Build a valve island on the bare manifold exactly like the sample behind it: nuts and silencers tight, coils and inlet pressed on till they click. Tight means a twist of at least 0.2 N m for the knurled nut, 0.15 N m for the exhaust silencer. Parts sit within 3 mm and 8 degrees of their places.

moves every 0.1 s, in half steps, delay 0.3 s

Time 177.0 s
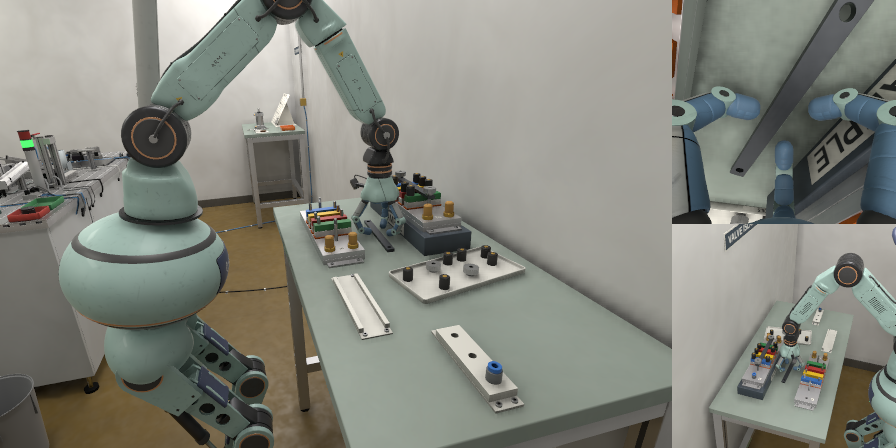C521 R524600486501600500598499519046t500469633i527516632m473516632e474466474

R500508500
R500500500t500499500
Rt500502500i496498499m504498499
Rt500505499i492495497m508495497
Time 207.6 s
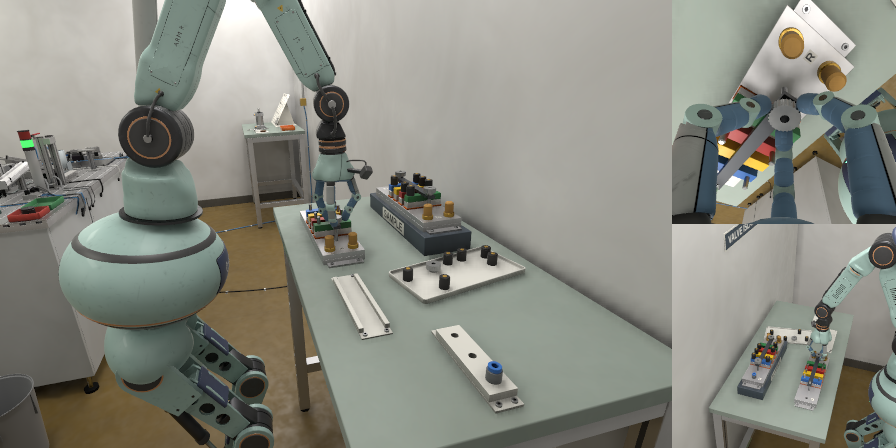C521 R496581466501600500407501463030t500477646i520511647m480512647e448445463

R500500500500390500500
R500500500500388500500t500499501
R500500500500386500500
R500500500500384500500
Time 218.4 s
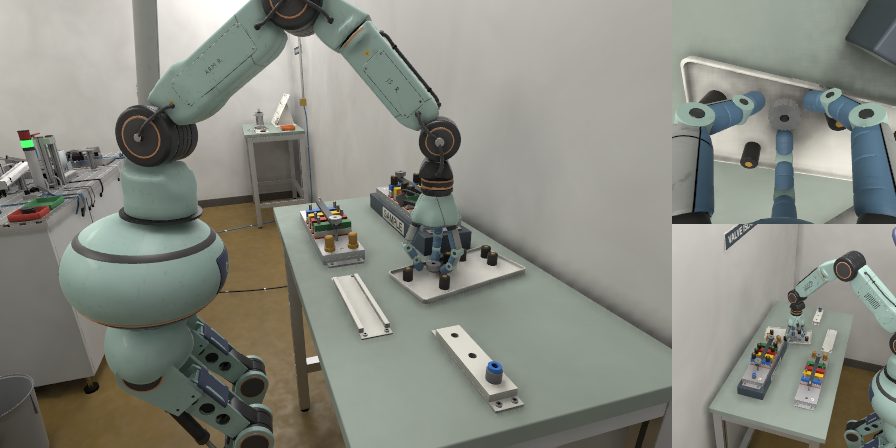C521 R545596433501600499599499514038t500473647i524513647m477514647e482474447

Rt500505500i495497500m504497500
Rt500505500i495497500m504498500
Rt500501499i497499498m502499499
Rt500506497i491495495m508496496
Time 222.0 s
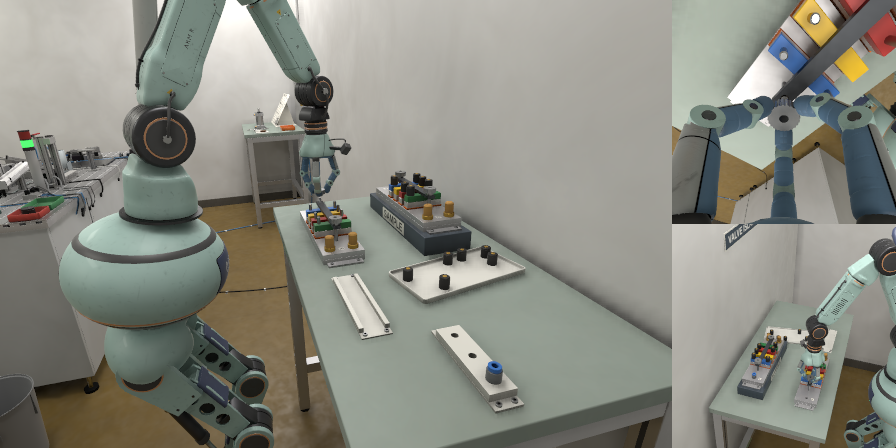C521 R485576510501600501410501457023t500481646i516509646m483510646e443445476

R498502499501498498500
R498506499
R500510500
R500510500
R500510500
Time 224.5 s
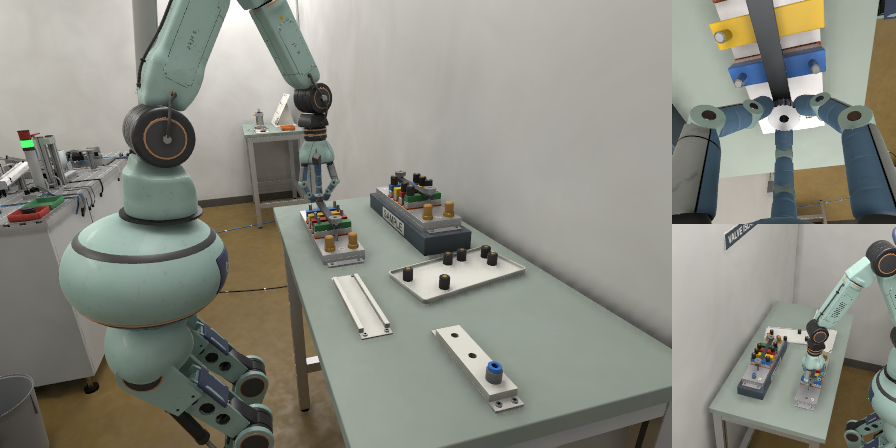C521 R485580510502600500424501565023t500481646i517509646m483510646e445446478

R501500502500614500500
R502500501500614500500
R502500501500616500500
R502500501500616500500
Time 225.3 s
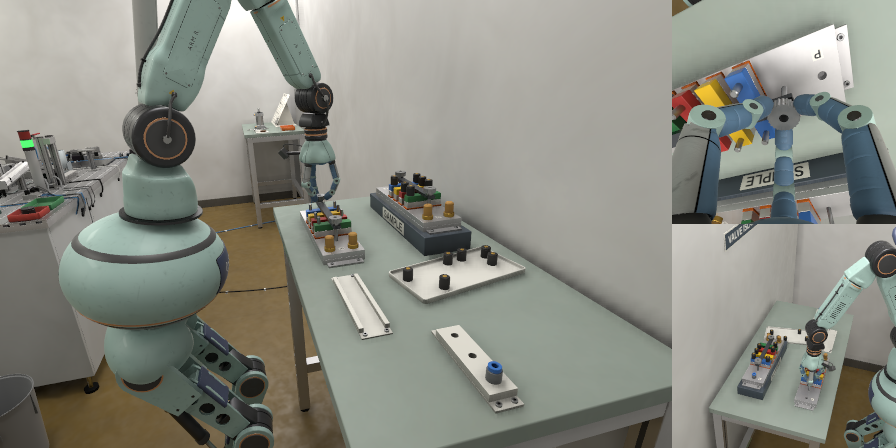C521 R485580510500600499576500565022t500481646i517508646m483510646e445446479

R500500500500614500500
R500500500500614500500
R500500500500614500500
R500500500500614500500
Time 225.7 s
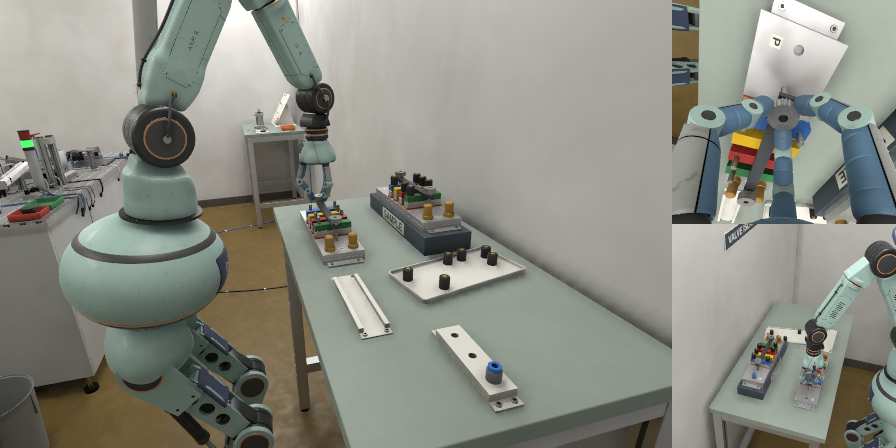C521 R485580510499600500599501483022t500481646i516509646m482509646e446446479

R501500498501616498500
R501500498500614500500
R500500500500614500500
R500500500500616500500
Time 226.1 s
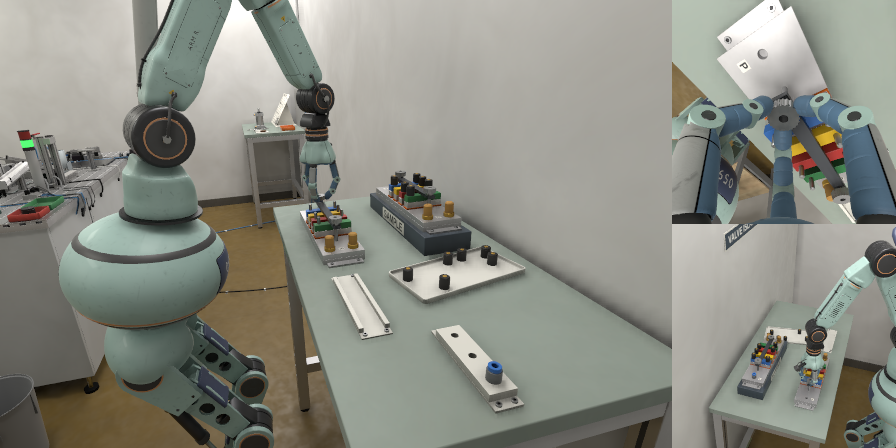C521 R485580510500600501552501414022t500481646i516509646m482509646e445446478

R500500500500614500500
R500500500500606500500
R500500500500568500500
hold
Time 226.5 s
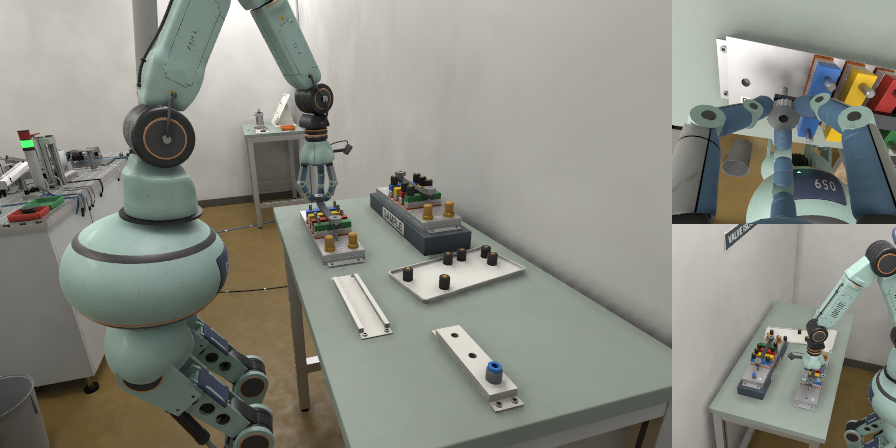C521 R485580510501600502468502405022t500481646i516509646m482509646e445446478

Rt500511495i487493493m513492493
Rt500509496i489494495m511494495
R500500500500500500500t500507497i492496496m508495496
Rt500502499i497498499m503498499
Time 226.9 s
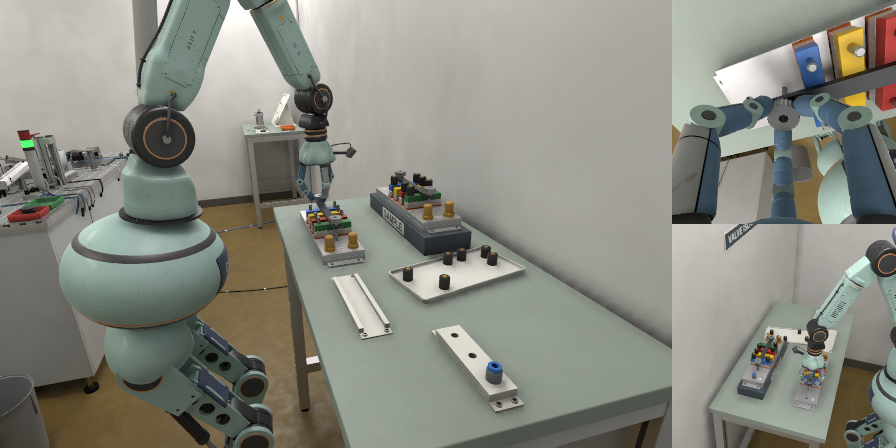C521 R485580510501600502442502419023t500481646i517509646m482509646e445446478

R500500500500496500500t500499500i501500500m499500500
R500500500500492500500t500497500i502501500m498501500
R500502500500490500500t500496500i503502500m497502500
R500502500498480499500
R499502502498462501500i503502500
R499502502498430501500t500499500
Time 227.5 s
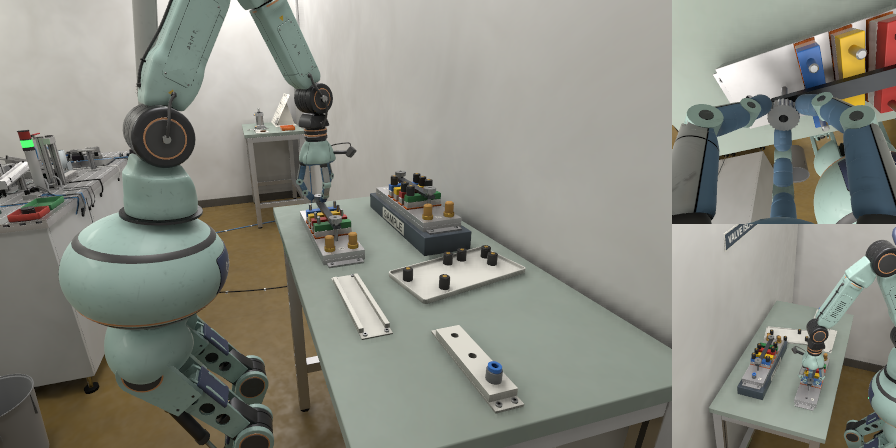C521 R485580510501600502446502416028t500478646i519510647m480510646e445446478

R500500500500402500500t500499500m500501500
R500500500500388500500m500501500
R500500500500386500500
R500500500500388500500
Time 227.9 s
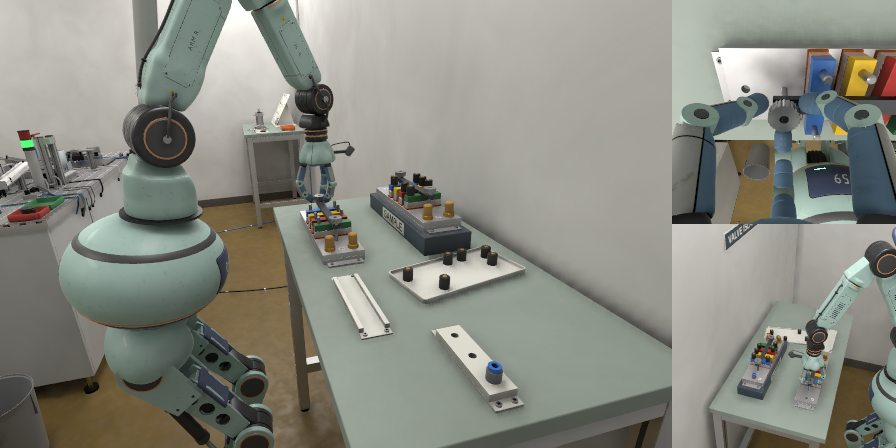C521 R485580510501600501492501400033t500475646i521512647m478512646e445446478

R500500500500388500500
R500500500500386500500
R500500500500388500500
R500500500500386500500
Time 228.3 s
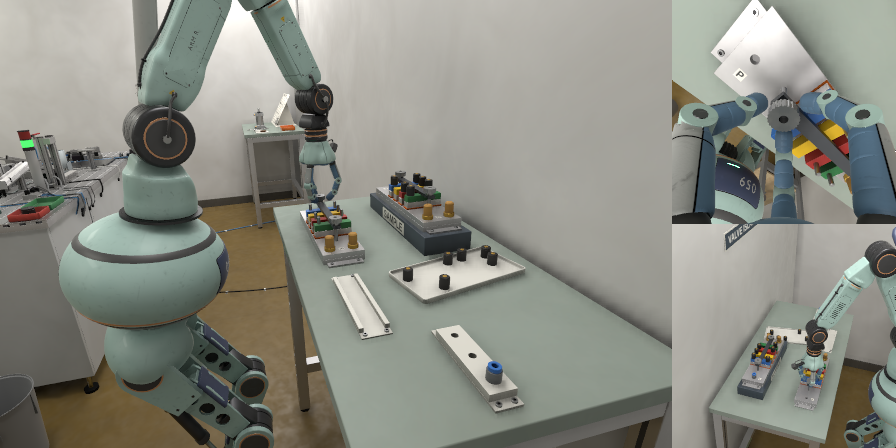C521 R485580510501600500571500429034t500475646i522512647m478512646e445446479

R500500500499386502500
R500500500499386502500
R500500500500388500500
R500500500500388500500
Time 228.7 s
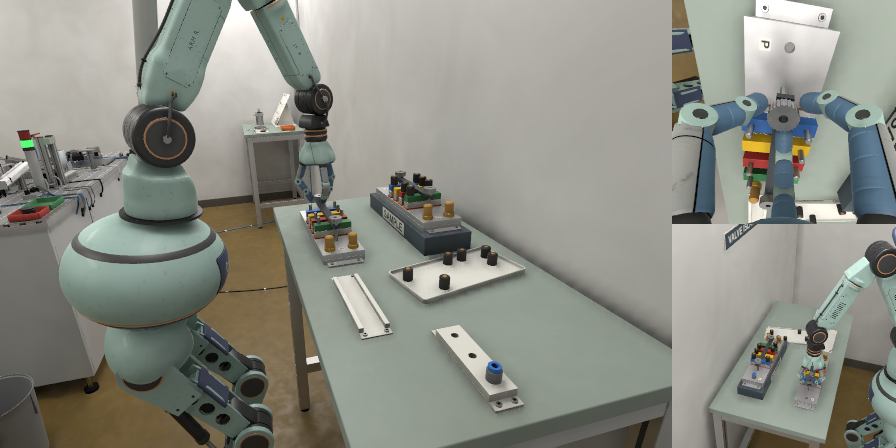C521 R485580510501600500600499507034t500475646i522512647m478512646e445446479

R500500500500386500500
R500500500500386500500
R500500500500386500500
R500500500500386500500
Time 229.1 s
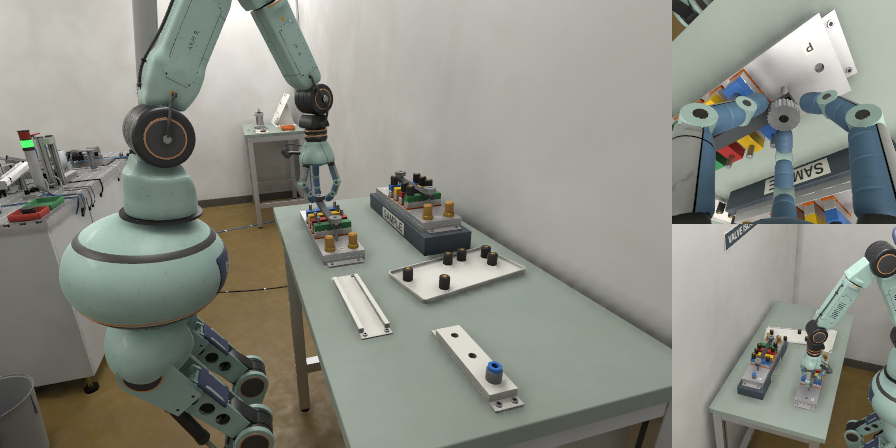C521 R485580510501600500560499580034t500475646i522512647m478512646e445446479

R500500500500388500500
R500500500500388500500
R500500500500386500500
R500500500500388500500
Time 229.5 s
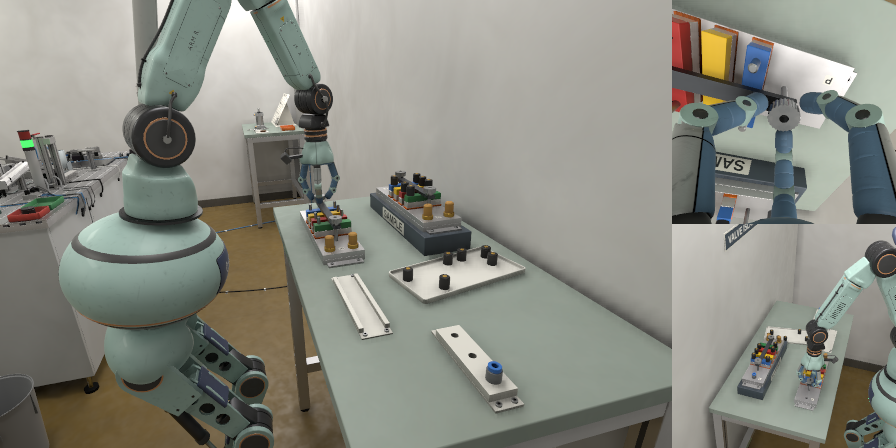C521 R485580510501600501479500598034t500475646i522512647m478512646e445446478

R500500500500386500500
R500500500500388500500
R500500500500386500500
R500500500501386498500
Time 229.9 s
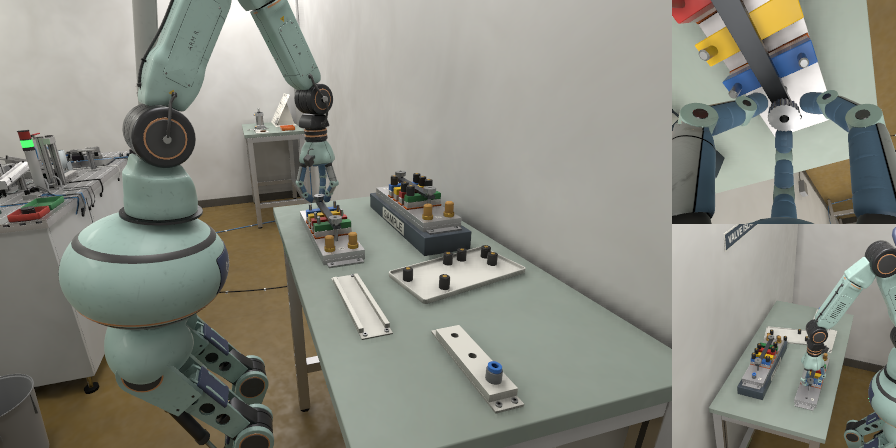C521 R485580510501600501412500548034t500475646i522512647m478512646e445446478

R500500500501396498500
R500500500500434500500
R500500500500476500500
hold
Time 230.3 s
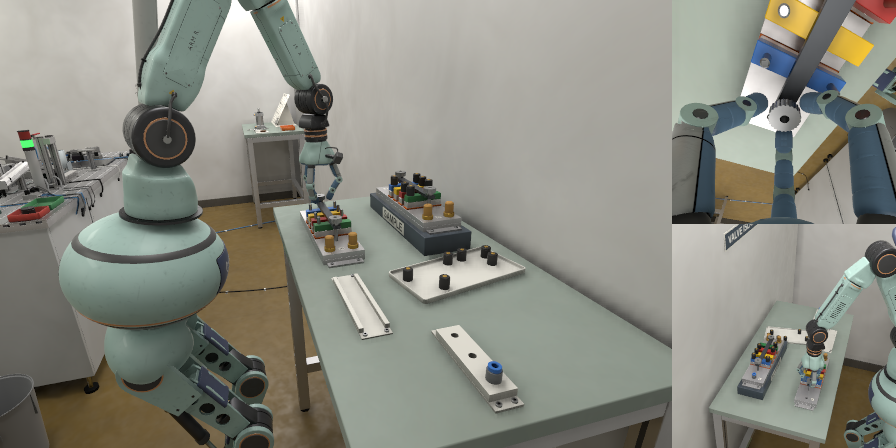C521 R485580510501600501405501468034t500475646i522512647m478512646e445446478

hold
R500500500500504500500t500504500i495497500m504498500
R500500500500506500500
R500500500500512500500t500504500m504498500
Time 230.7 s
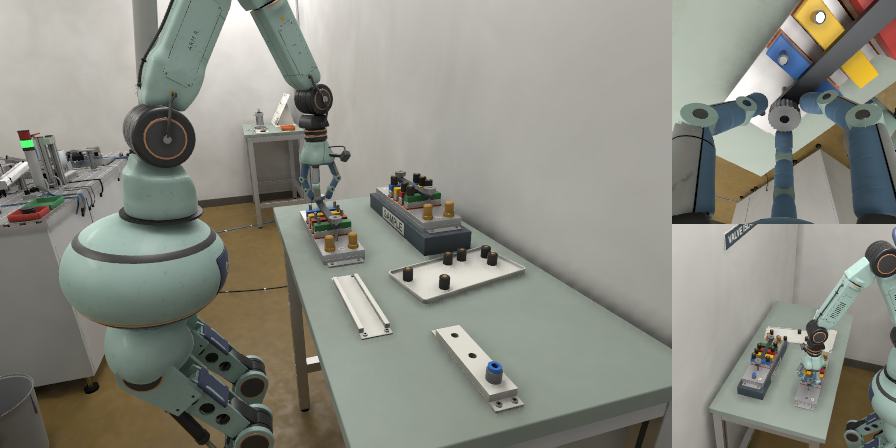C521 R485580510501600501409501458034t500475646i522512647m478512646e445446478

R500500500500524500500t500504500m504497500
R500500500500560500500t500504500i499500499m500499500
R500500500500596500500t500502499i495498498m503498498
R500500500500614500500t500506497i489495495m509494495
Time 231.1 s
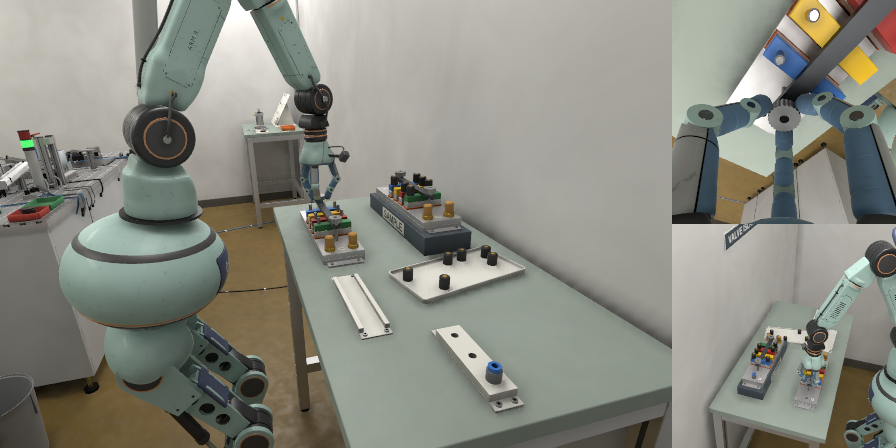C521 R485580510501600501405501468026t500479647i519510647m482511647e445446478

R500500500500616500500t500511495i483491492m516491492
R500500500500614500500t500512494i482491490m516490491
R500500500500616500500i482491491
R500500500500616500500
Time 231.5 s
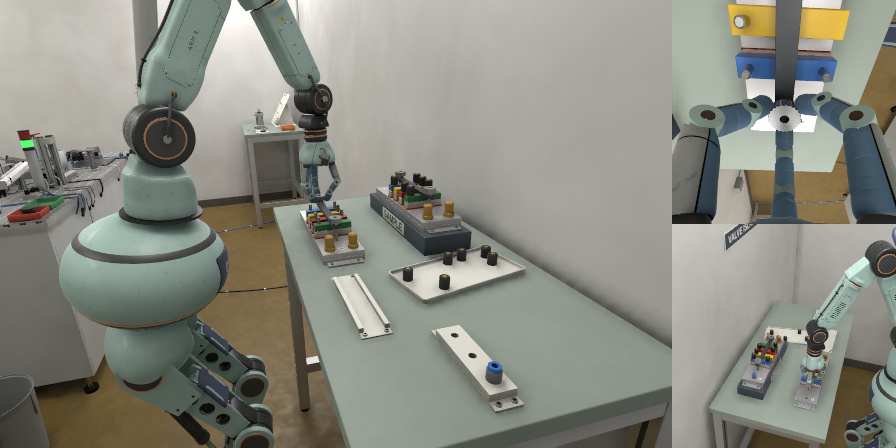C521 R485581510501600501410501544023t500480646i518509647m483510646e445446478

R500498500500618500500
R500498500500614500500
R502500501502616501500
R502500501502614501500
